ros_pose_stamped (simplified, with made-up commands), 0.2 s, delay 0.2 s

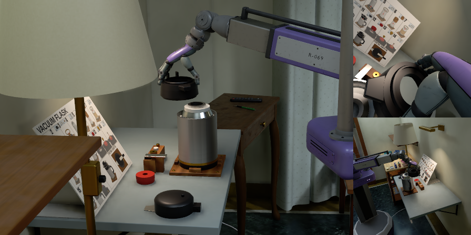R 514 511 280, -1 -2 -100, 36 93 -2, 93, tips 14 -18 118, 22 110 115, 5 112 120, -12 109 117, -29 102 98. Base. Camera -1286 804 694, 95 -15 -28, -17 -99 -4
pose: {position: {x: 0.5144, y: 0.5109, z: 0.2796}, orientation: {x: -0.183, y: -0.983, z: 0.012, w: 0.001}}
gripper: {position: 0.0931}
thumb: {thumb_x: 0.0144, thumb_y: -0.0176, thumb_z: 0.1183}
index: {index_x: 0.0215, index_y: 0.1104, index_z: 0.1148}
middle: {middle_x: 0.0047, middle_y: 0.1120, middle_z: 0.1203}
ring: {ring_x: -0.0120, ring_y: 0.1094, ring_z: 0.1169}
little: {little_x: -0.0286, little_y: 0.1024, little_z: 0.0979}
base: {forward: 0.0000, left: 0.0000, turn_left: 0.000}

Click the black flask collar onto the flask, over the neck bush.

pose: {position: {x: 0.4391, y: 0.4790, z: 0.3236}, orientation: {x: -0.326, y: -0.945, z: 0.012, w: 0.005}}
thumb: {thumb_x: 0.0135, thumb_y: -0.0006, thumb_z: 0.1213}
index: {index_x: 0.0195, index_y: 0.1014, index_z: 0.1178}
middle: {middle_x: 0.0052, middle_y: 0.0988, middle_z: 0.1232}
ring: {ring_x: -0.0111, ring_y: 0.1024, ring_z: 0.1193}
little: {little_x: -0.0285, little_y: 0.1032, little_z: 0.0975}
base: {forward: 0.0001, left: -0.0002, turn_left: 0.000}
